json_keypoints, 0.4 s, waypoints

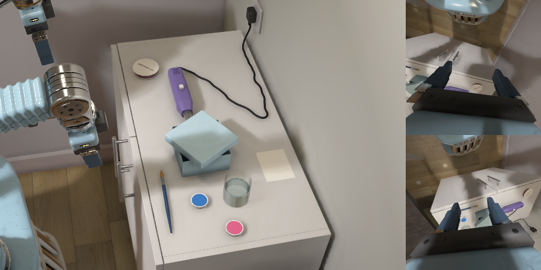R 357 -230 196, 17 26 -95, 13 95 28, 62. L 340 110 200, 10 -2 -99, 6 100 -1, 94. Camera 205 -1051 1107, 30 62 -73, 92 -39 5
{"right": {"points": [336.7, -261.6, 309.8, 351.7, -269.2, 184.1, 362.6, -191.4, 207.4]}, "left": {"points": [328.0, 112.7, 319.4, 343.5, 167.1, 199.2, 336.5, 53.4, 200.8]}}

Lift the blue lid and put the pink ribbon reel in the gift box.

{"right": {"points": [359.2, -313.3, 251.2, 400.0, -283.9, 134.8, 416.9, -221.6, 185.3]}, "left": {"points": [379.3, 138.5, 271.8, 422.9, 185.5, 155.5, 403.6, 73.2, 158.7]}}
